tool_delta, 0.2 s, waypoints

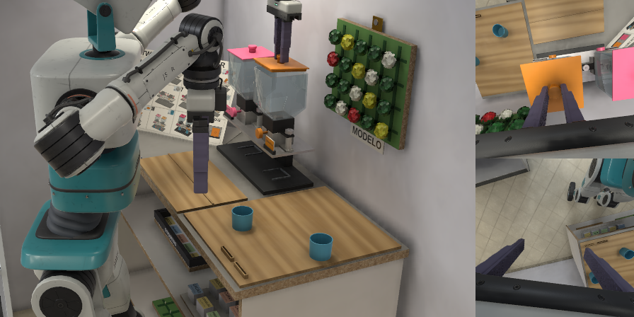R -57 527 1142, 0 100 0, -3 0 100, 128. L 136 512 1899, 0 100 0, -39 -1 92, 26. Base. Camera 908, 1 40 92, 100 -2 0

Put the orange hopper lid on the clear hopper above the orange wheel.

R500500500 L500500506500495499474
